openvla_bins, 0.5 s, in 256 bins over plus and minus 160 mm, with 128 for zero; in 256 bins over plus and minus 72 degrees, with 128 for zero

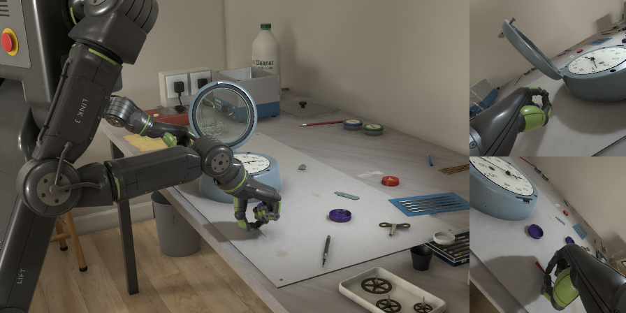R 47 152 1213, 9 94 32, 78 -27 56, 0, tips 17 37 106, 19 54 108, 7 43 69, -10 41 62, -22 40 56. L -128 13 1584, 40 89 22, -87 44 -23, 0, tips 33 -78 94, 29 -110 122, 5 -40 64, -10 -38 59, -22 -37 54. Base. Camera 554, -4 -94 -33

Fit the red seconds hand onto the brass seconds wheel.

128 123 126 128 127 127 0 128 128 128 128 128 128 128 128 128 128 128 128 128 128 128 128 128 128 128 128 128 0 128 128 128 128 128 128 128 128 128 128 128 128 128 128 128 128 128 128
